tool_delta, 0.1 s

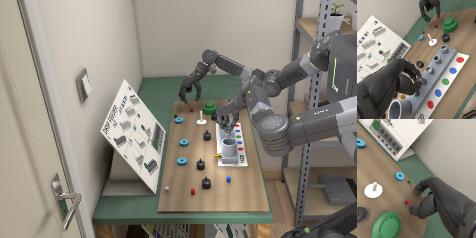R 10 768 1563, 0 100 0, -98 0 -20, 38, tips 15 20 124, 24 73 126, 7 73 125, -10 40 66, -22 39 59. L 149 753 1261, 0 100 0, 88 0 -47, 3, tips 15 -37 123, 24 -59 125, 6 -52 124, -10 -43 56, -22 -42 51. Base. Camera 843, -3 49 87, 100 7 0

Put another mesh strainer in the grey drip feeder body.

R500500500500500500501t500500500i500500500m500500500r500500500l500500499 L500500503500500500497t501489496i497512495m500501499r500501500l500500500 B500500500
